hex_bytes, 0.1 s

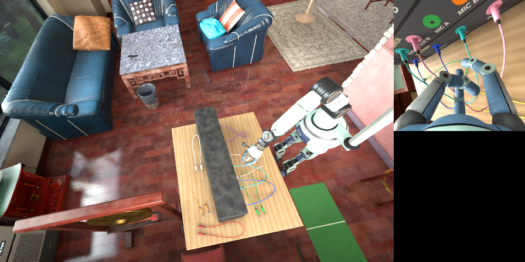R 213 1135 417, -52 79 -32, 55 60 58, 22, tips 0 28 102, 13 5 147, -13 7 147. Base. Camera 1254, -8 86 51, 100 9 0

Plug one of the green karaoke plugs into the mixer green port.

6CF75482383A6DC706D6D800800800800800800800800800800800800
